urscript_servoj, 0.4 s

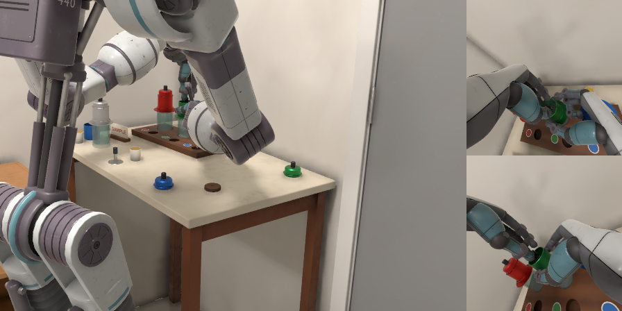R joints 53 -2 -60 60 -37 -19 154, 826 321 114, 33 91 -25, 94 -35 0, 30, tips 22 22 153, 22 90 155, 9 56 79. L joints 47 22 -12 87 14 -82 22, 826 329 168, -1 -1 -100, -97 -23 1, 15, tips 21 -40 153, 34 -76 154, 9 -75 155. Torso joints 542. Base. Camera -803 -813 581, 82 48 -30, 51 -86 4
servoj([0.9203, -0.0298, -1.0472, 1.0394, -0.6422, -0.3266, 2.6895]) # right
rq_move(191) # right
set_thumb([0.022, 0.022, 0.153]) # right
set_index([0.022, 0.090, 0.155]) # right
set_middle([0.009, 0.056, 0.079]) # right
servoj([0.8154, 0.3864, -0.2041, 1.5156, 0.2452, -1.4329, 0.3871]) # left
rq_move(224) # left
set_thumb([0.021, -0.040, 0.153]) # left
set_index([0.034, -0.076, 0.154]) # left
set_middle([0.009, -0.075, 0.155]) # left
set_torso([0.542])
set_base([0.000, 0.000, 0.0000])

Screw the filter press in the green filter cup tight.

servoj([0.9201, -0.0326, -1.0467, 1.0344, -0.6452, -0.3260, 2.6895]) # right
rq_move(223) # right
set_thumb([0.021, 0.036, 0.151]) # right
set_index([0.024, 0.076, 0.152]) # right
servoj([0.9078, 0.2023, -0.2220, 1.3689, -0.3107, -1.7752, 1.1189]) # left
set_thumb([0.021, -0.041, 0.153]) # left
set_index([0.034, -0.075, 0.154]) # left
